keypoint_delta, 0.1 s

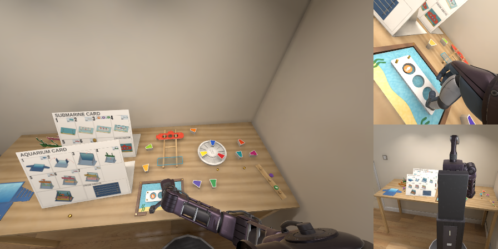R -102 723 239, 0 100 1, -34 -1 94, 18, tips 14 18 91, 14 61 92, 5 37 62, -8 34 56, -18 33 50. Base. Camera 764, 0 71 70, 100 0 0

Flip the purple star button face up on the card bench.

R555492505502500497498500505t500500500i499500500m500500499r500500500l500500500
